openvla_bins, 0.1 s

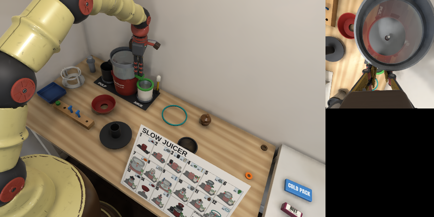R -118 -197 1059, -9 62 78, 19 -76 62, 20. Base. Camera 904, 9 -62 -78

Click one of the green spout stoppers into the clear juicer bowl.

127 130 131 128 128 128 19 128 128 128
